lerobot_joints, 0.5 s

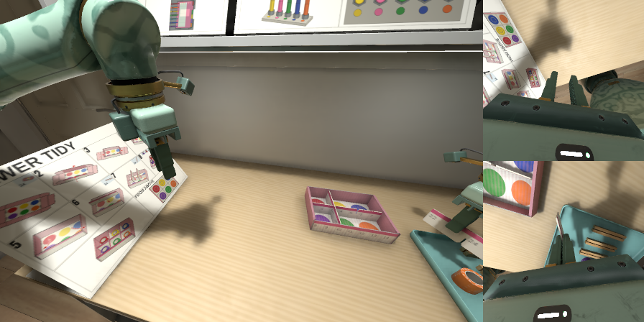R joints 128 64 -109 91 -117 110 -41, 544 -414 914, 1 -1 -100, 51 -86 1, 1. L joints 135 50 -87 114 -110 132 -14, 440 213 1056, 1 -1 -100, -56 -83 0, 24. Torso joints 187. Base. Camera 224 18 1238, 82 17 -55, 21 -98 0
{"right_j1.pos": 128.1, "right_j2.pos": 64.3, "right_j3.pos": -109.5, "right_j4.pos": 91.5, "right_j5.pos": -116.6, "right_j6.pos": 109.9, "right_j7.pos": -40.8, "right_grip.pos": 1, "left_j1.pos": 135.4, "left_j2.pos": 49.6, "left_j3.pos": -86.7, "left_j4.pos": 113.6, "left_j5.pos": -110.2, "left_j6.pos": 132.0, "left_j7.pos": -14.2, "left_grip.pos": 22, "t1.pos": 186.7, "forward.pos": 0.0, "left.pos": 0.0, "turn_left.pos": 0.0}

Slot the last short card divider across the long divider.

{"right_j1.pos": 125.2, "right_j2.pos": 55.3, "right_j3.pos": -107.7, "right_j4.pos": 86.8, "right_j5.pos": -113.8, "right_j6.pos": 108.1, "right_j7.pos": -15.4, "right_grip.pos": 0, "left_j1.pos": 135.5, "left_j2.pos": 49.6, "left_j3.pos": -86.7, "left_j4.pos": 113.6, "left_j5.pos": -110.2, "left_j6.pos": 132.0, "left_j7.pos": -14.2, "left_grip.pos": 22, "t1.pos": 186.1, "forward.pos": 0.0, "left.pos": 0.1, "turn_left.pos": 0.0}
